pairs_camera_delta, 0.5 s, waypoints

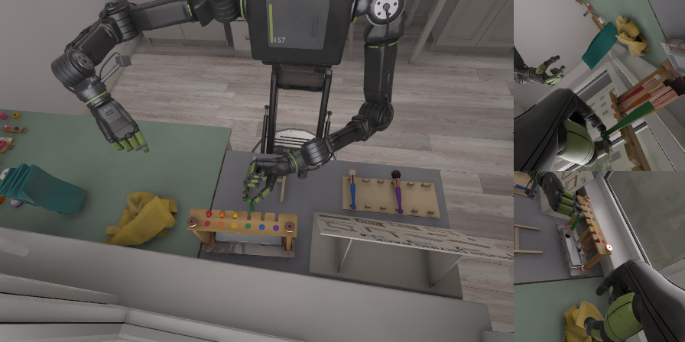R -315 -76 737, 9 49 87, 64 64 -43, 22, tips 15 21 124, 15 72 125, 7 44 74, -10 40 66, -21 39 60. L -19 70 720, -45 79 -41, 89 36 -28, 4, tips 15 -32 124, 16 -57 126, 7 -45 63, -10 -42 55, -22 -42 51. Base. Camera 871, -8 -49 -87

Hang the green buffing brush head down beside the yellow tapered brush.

R: position x=+0 y=+0 z=+0 grip=-1 thumb thumb_x=+0 thumb_y=+0 thumb_z=+0 index index_x=+0 index_y=+1 index_z=+0 middle middle_x=+0 middle_y=+0 middle_z=+0 ring ring_x=+0 ring_y=+0 ring_z=+0 little little_x=+0 little_y=+0 little_z=+0 | L: position x=+1 y=+14 z=-5 rotation rx=+0.6 ry=-0.3 rz=+0.1 grip=-4 thumb thumb_x=+1 thumb_y=-10 thumb_z=-3 index index_x=+1 index_y=+9 index_z=-3 middle middle_x=+0 middle_y=+0 middle_z=+0 ring ring_x=+0 ring_y=+0 ring_z=+0 little little_x=+1 little_y=+0 little_z=+1
